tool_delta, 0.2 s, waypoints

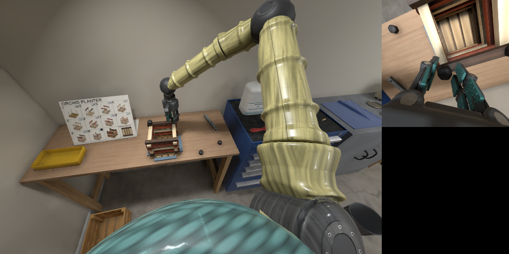R -117 599 653, 1 100 1, -89 0 47, 40. Base. Head -27 46. Camera 781, 0 72 69, 100 0 0

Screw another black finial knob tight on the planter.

R499500500500501447500 B500500500
